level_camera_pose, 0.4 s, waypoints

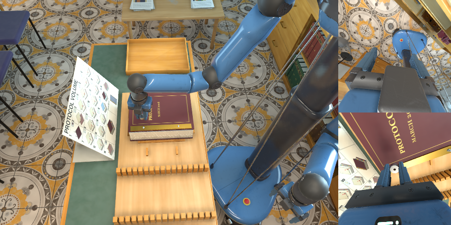R -115 948 619, 0 100 0, 99 0 -16, 25. L 416 938 226, 0 100 0, -48 0 88, 94. Base. Camera 1105, 1 83 56, 100 -1 0
R471737405500600500599500484025 L604735307500600500452500588094 B500500500

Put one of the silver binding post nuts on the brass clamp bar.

R472738397500600500599500488000
